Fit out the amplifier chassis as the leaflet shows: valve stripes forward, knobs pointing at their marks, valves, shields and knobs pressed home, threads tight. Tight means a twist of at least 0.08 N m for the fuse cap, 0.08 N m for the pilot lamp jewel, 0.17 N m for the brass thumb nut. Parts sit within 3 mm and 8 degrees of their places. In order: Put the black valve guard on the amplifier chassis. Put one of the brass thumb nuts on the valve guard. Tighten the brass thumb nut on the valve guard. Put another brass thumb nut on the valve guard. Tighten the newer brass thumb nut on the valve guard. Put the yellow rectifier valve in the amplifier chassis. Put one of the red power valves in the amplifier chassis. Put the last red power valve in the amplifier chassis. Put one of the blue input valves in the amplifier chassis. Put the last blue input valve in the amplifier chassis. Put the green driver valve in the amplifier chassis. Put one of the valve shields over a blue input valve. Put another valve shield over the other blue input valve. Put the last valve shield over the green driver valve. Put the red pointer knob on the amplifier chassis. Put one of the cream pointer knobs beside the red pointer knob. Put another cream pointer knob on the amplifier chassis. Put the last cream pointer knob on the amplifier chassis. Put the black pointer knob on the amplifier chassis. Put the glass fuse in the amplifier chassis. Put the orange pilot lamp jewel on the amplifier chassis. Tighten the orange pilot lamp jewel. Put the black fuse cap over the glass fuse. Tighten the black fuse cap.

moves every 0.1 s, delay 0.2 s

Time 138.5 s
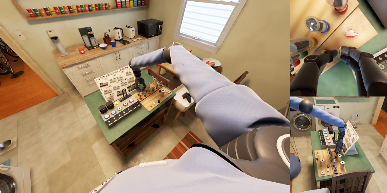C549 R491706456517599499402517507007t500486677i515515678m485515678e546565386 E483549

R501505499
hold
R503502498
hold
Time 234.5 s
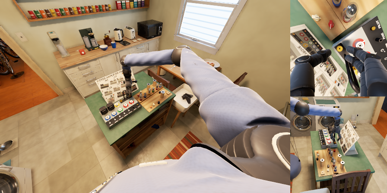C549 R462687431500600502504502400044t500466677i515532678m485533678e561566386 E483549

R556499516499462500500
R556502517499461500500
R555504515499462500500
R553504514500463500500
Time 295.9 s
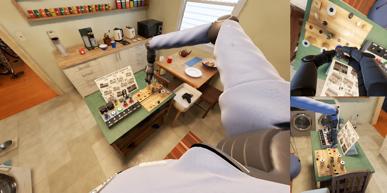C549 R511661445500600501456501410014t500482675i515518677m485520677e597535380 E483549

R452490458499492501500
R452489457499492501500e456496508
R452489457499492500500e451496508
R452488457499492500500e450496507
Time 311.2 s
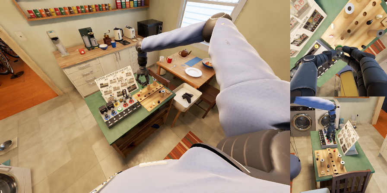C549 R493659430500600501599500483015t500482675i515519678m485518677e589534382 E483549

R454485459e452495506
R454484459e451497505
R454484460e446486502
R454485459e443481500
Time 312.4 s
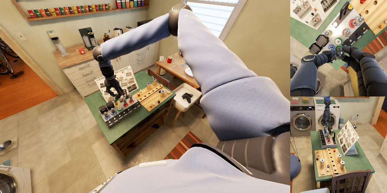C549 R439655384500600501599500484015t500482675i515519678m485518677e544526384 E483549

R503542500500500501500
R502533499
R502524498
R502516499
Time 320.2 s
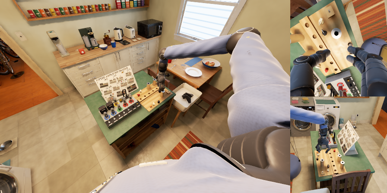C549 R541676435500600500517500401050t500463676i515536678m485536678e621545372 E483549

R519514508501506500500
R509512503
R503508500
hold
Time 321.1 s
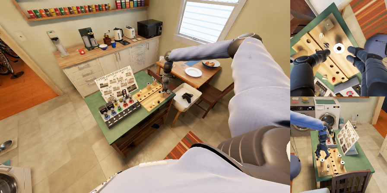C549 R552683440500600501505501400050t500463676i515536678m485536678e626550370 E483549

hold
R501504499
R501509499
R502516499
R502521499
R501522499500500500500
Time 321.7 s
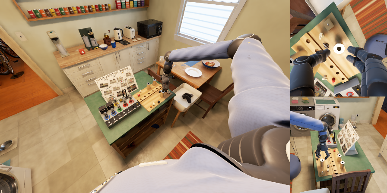C549 R552684440500600500505500400050t500463676i515536678m485536678e626551370 E483549

R501522499
R501518500
R502514499
R502509499
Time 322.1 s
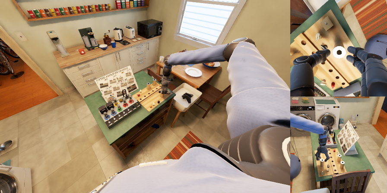C549 R552693440500600500505500400050t500463676i515536678m485536678e624556371 E483549

R502506499
hold
R502502499
hold
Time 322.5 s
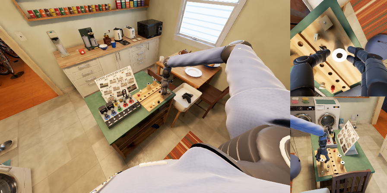C549 R552697440500600500505500400050t500463676i515536678m485536678e623558371 E483549

hold
Rt500504500i500496500m500496500
Ri500495500
Rt500504500m500496500
Rt500504500i500495500m500496500
Rt500504500i500495500m500496500
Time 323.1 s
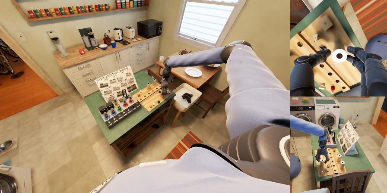C549 R552698440500600500505500400045t500466676i515533678m485533678e623558371 E483549

Rt500504500i500495500m500496500
Rt500504500i500495500m500496500
Rt500499500i500501500m500496500
Rt500511497i500492498m500493498
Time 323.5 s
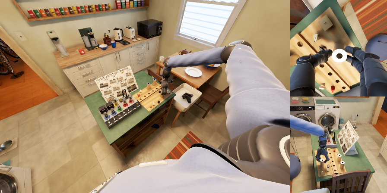C549 R552698440500600500505500400036t500470676i515528678m485529678e623558371 E483549

Rt500523492i500483494m500484495
R501499499t500525490i500481493m500483494
R501494499t500521492i500483494m500484495
R501485499t500521492i500482494m500483494
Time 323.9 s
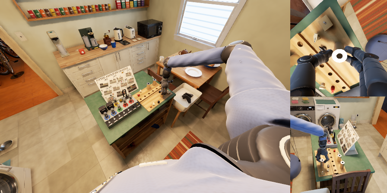C549 R552698440500600500505500400032t500473676i515527678m485527678e623558371 E483549

R501471499
R499458498
R489450493t500523491i500481494m500482494
R477451485499501500500t500526490i500478493m500479493e482476509
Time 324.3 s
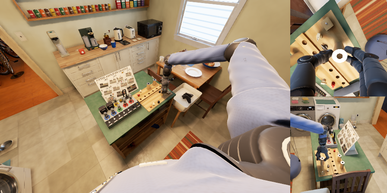C549 R552689440500600501505501400032t500473676i515527678m485527678e625555370 E483549

R462461477499502499500t500529488i500476492m500477492
R451474472499502499500t500530487i500475491m500476491
R445485468499502500500
R444488468499503500500
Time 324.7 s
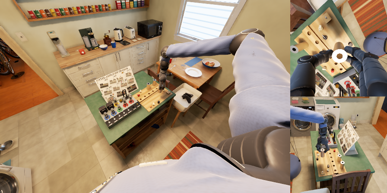C549 R539671434500600501503501400031t500473676i515526678m485527677e625545370 E483549

R445489467499503500500e455497520
R445488467e448483520
R445488467500502501500e444482519
R445488468499503500500e444490518
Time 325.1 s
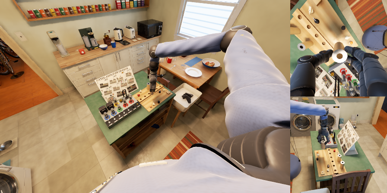C549 R516665420500600501499501400031t500473676i515526678m485527677e614544375 E483549

R446489468499503500500e446496516
R446489468499502501500e444494514
R446488468500502501500e436484512
R445487467500502500500e435482510
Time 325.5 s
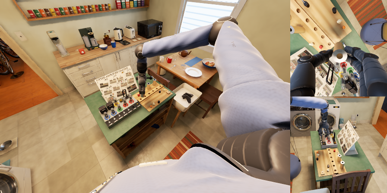C549 R493659407500600501496501400031t500473676i515526678m485527677e597536381 E483549

R445487467500502500500e436491508
R446489468499503501500e440501507
R446488469499503501500e437498504
R446488468500502501500e430485499
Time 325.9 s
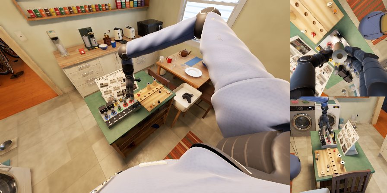C549 R469654394500600501492501400031t500473676i515526678m485527677e576529384 E483549

R445488467500502500500e428482495
R445486468500502500500e432491494
R446488467500503501500e435501493
R447490468e436503491
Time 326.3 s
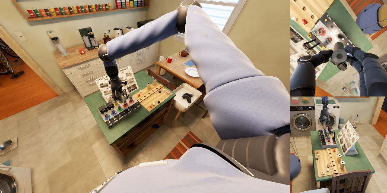C549 R446649380500600501489501401031t500473676i515526678m485527677e552523384 E483549

R447494469500502501500
R450502470499502501500
R463518477500502501500
R478532485
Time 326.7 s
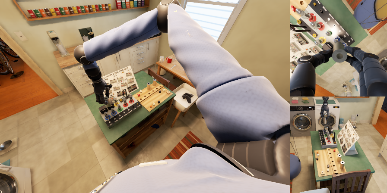C549 R423646368500600501485501401031t500473676i515526678m485527677e530522381 E483549

R492535493
R499529498500500501500e480523497
R503520499
R503513499
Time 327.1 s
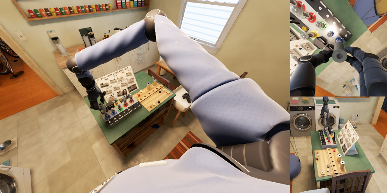C549 R414657362500600500484500401031t500473676i515526678m485527677e518531379 E483549

R501506499
R501502499
hold
hold
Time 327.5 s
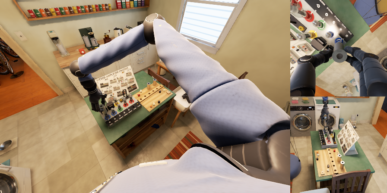C549 R414662362499600500484500401031t500473676i515526678m485527677e516534379 E483549

hold
hold
hold
R502500499
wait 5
R502503499
R502506499499500500500
R502511499
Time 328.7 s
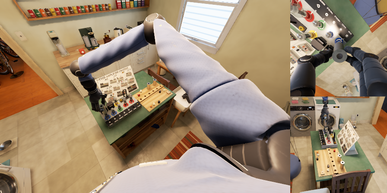C549 R414662363499600500484500401031t500473676i515526678m485527677e516534379 E483549

R502516500
R502519500
R502520499
R502520498500500500500
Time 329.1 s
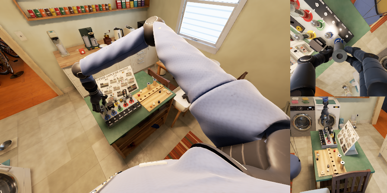C549 R414666363499600499484499401031t500473676i515526678m485527677e516537379 E483549

R501519498
R501519499
R501518499
R502513499
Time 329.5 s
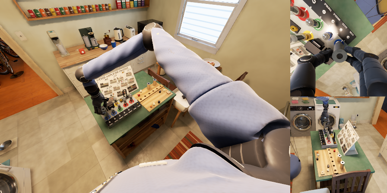C549 R414674363500600499484499401031t500473676i515526678m485527677e515543379 E483549

R502508499
R502504499
hold
hold
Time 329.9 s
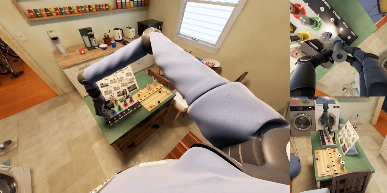C549 R414680363500600499484499401031t500473676i515526678m485527677e514547379 E483549

hold
R502501499
R502502499
R501503499
R501504499
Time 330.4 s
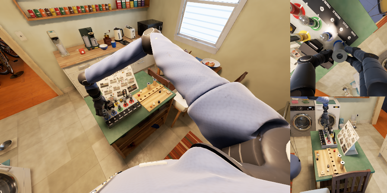C549 R414681363500600499484499401031t500473676i515526678m485527677e514547379 E483549

R501505499
R502506499
R502505499
R501505499
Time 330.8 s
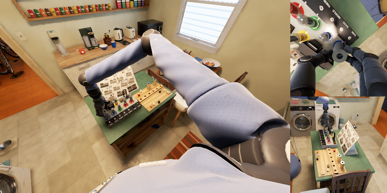C549 R414682363500600499484499401031t500473676i515526678m485527677e514548379 E483549

R501505499
R501505499
hold
R502501499
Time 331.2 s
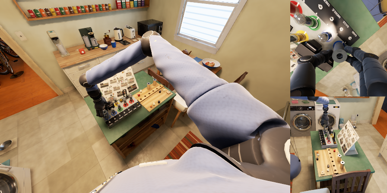C549 R414685363500600499484499401031t500473676i515526678m485527677e514550379 E483549

hold
hold
R501504499
R501507499
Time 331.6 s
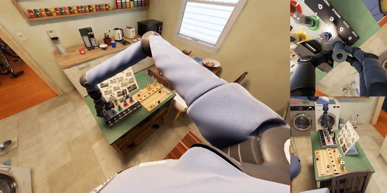C549 R414685363499600499484499401031t500473676i515526678m485527677e514550379 E483549

R502509499
R502512499
R502513499
R503513498
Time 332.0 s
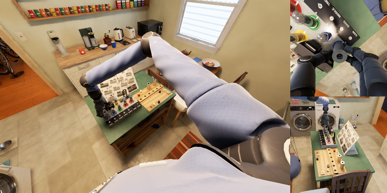C549 R414686363499600499484499401031t500473675i515526677m485527677e513551380 E483549

R503513498
R502512498
R502508498
R503504498
R503502498
R502500498
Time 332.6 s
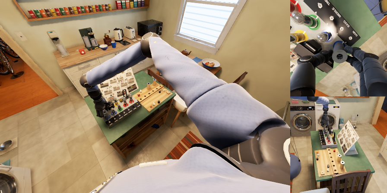C549 R413686364499600499484499401031t500474675i515526677m485527677e513552380 E483549

R502499498
hold
hold
Rt500515495i500487497m500488497
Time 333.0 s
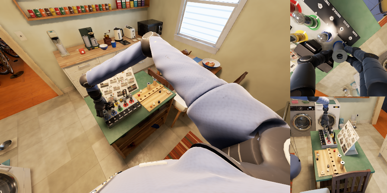C549 R414685363500600499484499401031t500474675i515526678m485527677e514551379 E483549

Rt500501500i500499500m500499500
Rt500499500i500501500m500501500
Rt500498500i500503500m500503500
R502501499t500498499i500504499m500504499
Rt500494500i500508500m500507500
Rt500493500i500506500
Rm500503501
